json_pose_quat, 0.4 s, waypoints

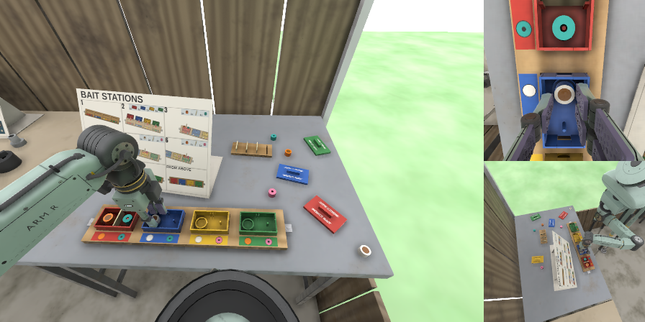R 526 174 51, 0 0 -100, 98 -21 0, 27. Base. Camera 235 -14 523, 69 -12 -72, -17 -98 0
{"arm": {"position": [0.526, 0.174, 0.051], "rotation": [0.001, -0.779, -0.628, -0.002], "gripper": 0.027}, "base": [0.000, 0.000, 0.000]}

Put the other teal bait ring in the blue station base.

{"arm": {"position": [0.526, 0.171, 0.070], "rotation": [0.000, -0.778, -0.628, -0.001]}}
